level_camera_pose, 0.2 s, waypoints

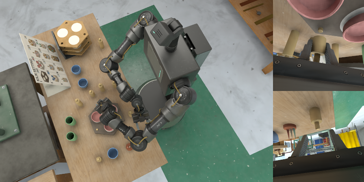R 24 1406 220, 21 64 -74, 96 0 28, 58. L -290 1418 404, -44 80 42, -69 0 -72, 33. Base. Camera 1495, -2 94 33, 100 2 0
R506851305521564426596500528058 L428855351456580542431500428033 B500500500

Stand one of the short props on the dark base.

L428856351456579542431500428000 B500500499
